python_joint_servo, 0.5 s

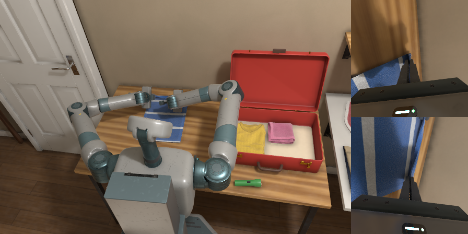R joints 98 10 -114 97 43 -72 16, 760 18 786, 76 -2 -65, 65 -2 76, 3. L joints 85 42 -96 105 35 -64 167, 788 212 786, 76 -2 -65, 65 -2 76, 4. Torso joints 523. Base. Camera -574 -287 2050, 67 18 -72, 15 -98 -11
right.servo_j([1.716, 0.174, -1.990, 1.689, 0.749, -1.250, 0.271])
right.gripper.move(0.003)
left.servo_j([1.480, 0.728, -1.668, 1.830, 0.608, -1.118, 2.919])
left.gripper.move(0.004)
torso.move(0.523)
base.move(0.000, 0.000, 0.000)

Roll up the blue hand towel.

right.servo_j([1.717, 0.178, -1.991, 1.719, 0.742, -1.269, 0.290])
right.gripper.move(0.005)
left.servo_j([1.434, 0.743, -1.602, 1.865, 0.595, -1.160, 2.893])
left.gripper.move(0.009)
